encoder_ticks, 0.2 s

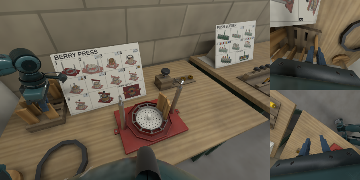R joints 125 67 -110 74 -80 106 -65, 455 -493 284, 0 0 -100, -95 31 0, 33. L joints 117 74 -123 113 88 -91 -29, 378 402 119, -9 19 -98, -91 -42 0, 11. Torso joints 359. Base. Head 5 43. Camera 112 7 492, 73 6 -68, 8 -100 0
3471,2809,797,2894,1135,3252,1304,33,3379,2891,645,3333,3050,1012,1723,11,359,0,0,2048,2100,2538

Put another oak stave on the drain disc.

3472,2809,797,2894,1135,3252,1304,33,3379,2891,645,3333,3050,1012,1722,0,359,0,0,2048,2100,2537
